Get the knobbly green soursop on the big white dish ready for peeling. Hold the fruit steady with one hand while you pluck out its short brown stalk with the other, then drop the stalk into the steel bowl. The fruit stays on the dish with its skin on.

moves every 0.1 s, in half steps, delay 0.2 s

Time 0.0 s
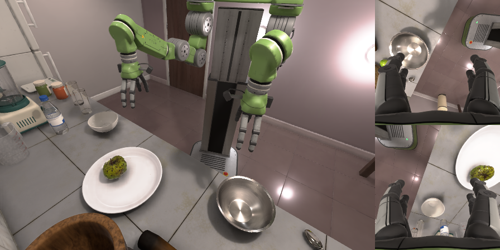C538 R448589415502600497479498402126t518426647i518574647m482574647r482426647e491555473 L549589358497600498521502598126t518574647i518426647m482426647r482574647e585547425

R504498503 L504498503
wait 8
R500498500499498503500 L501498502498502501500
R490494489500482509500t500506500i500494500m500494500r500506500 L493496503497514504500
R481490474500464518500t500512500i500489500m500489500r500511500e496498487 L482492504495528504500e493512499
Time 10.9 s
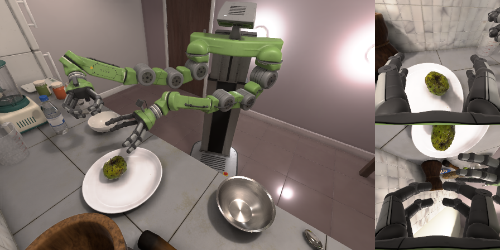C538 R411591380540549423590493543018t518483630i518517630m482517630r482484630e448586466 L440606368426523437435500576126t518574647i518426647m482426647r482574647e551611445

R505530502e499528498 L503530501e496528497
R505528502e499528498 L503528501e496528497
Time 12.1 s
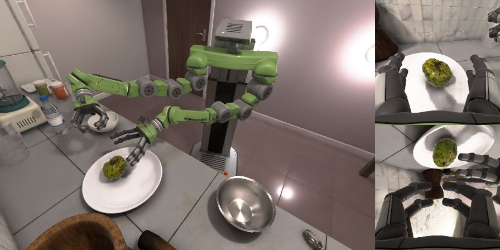C538 R411608380540549423590493543018t518483630i518517630m482517630r482484630e448602466 L440623368426523437435500576126t518574647i518426647m482426647r482574647e551628445

hold
hold
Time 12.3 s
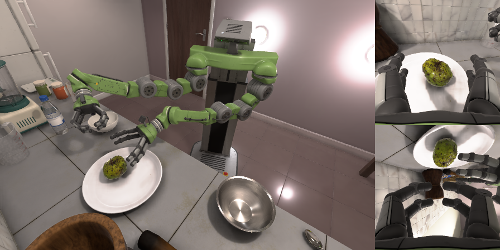C538 R411608380540549423590493543018t518483630i518517630m482517630r482484630e448602466 L440623368426523437435500576126t518574647i518426647m482426647r482574647e551628445

L502512499t500497500i500503500m500504500r500496500
L498528496t500491500i500509500m500509500r500491500
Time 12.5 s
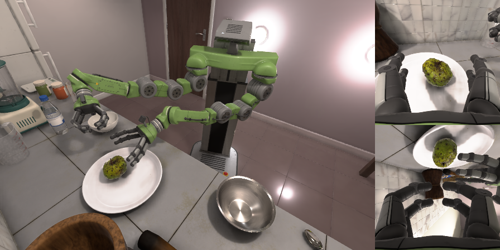C538 R411608380540549423590493543018t518483630i518517630m482517630r482484630e448602466 L440623368426523437435500576126t518574647i518426647m482426647r482574647e551628445

L491544491t500488500i500512500m500512500r500488500
L483550488t500490500i500511500m500511500r500489500
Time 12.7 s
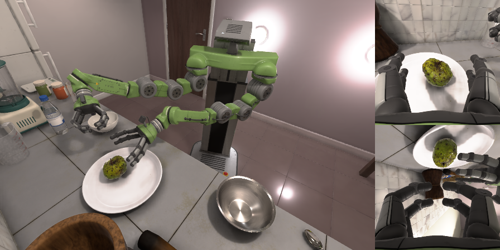C538 R411608380540549423590493543018t518483630i518517630m482517630r482484630e448602466 L439624367426523437435500576126t518572647i518428647m482428647r482572647e551629445

L479552484t500492500i500511500m500511500r500489500
L477548480499500498500t500494500i500511500m500511500r500489500
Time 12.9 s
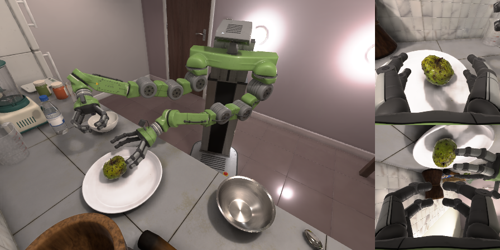C538 R411608380540549423590493543018t518483630i518517630m482517630r482484630e448602466 L438629366426523437435500576111t518564647i518436647m482437647r482563647e550630444

L479538479t500495500i500511500m500511500r500489500
L481528483t500494500i500511500m500511500r500501500
